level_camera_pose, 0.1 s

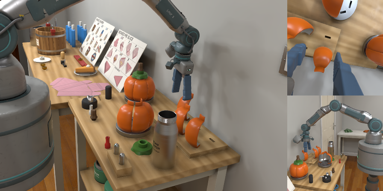R 164 478 1181, -6 99 11, -40 -12 91, 77. Base. Camera 622, 2 40 92, 100 -5 0
R541620545494599511460488591077 B500500500

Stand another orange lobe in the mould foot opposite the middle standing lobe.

R545620548494599514460485590077
